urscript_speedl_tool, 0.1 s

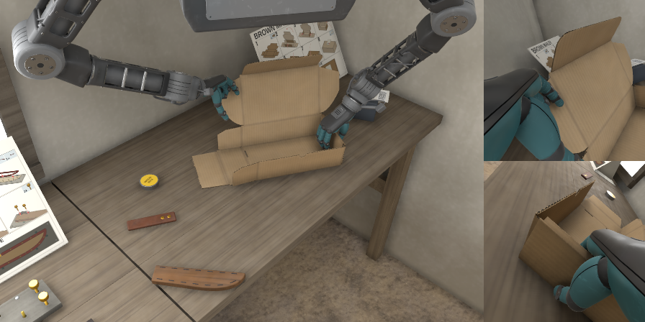R 297 950 1198, 0 100 -1, -90 -1 -43, 4, tips 17 41 122, 20 60 124, 4 58 124, -12 56 120. L -24 791 1199, 48 87 15, -32 33 -89, 56, tips 15 2 124, 16 -94 126, 6 -44 74, -10 -40 66. Base. Camera 966, 1 65 76, 100 -1 0

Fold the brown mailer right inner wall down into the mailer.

speedl(in_tool([0.000, 0.000, 0.000, 0.00, 0.00, 0.00]), a=5) # right
rq_move(255) # right
set_thumb([0.000, 0.000, 0.000]) # right
set_index([0.000, 0.000, 0.000]) # right
set_middle([0.000, 0.000, 0.000]) # right
set_ring([0.000, 0.000, 0.000]) # right
speedl(in_tool([0.120, 0.158, -0.023, 0.00, 0.00, 0.00]), a=5) # left
rq_move(103) # left
set_thumb([0.000, 0.000, 0.000]) # left
set_index([0.000, 0.000, 0.000]) # left
set_middle([0.000, 0.000, 0.000]) # left
set_ring([0.000, 0.000, 0.000]) # left
set_base([0.000, 0.000, 0.00])
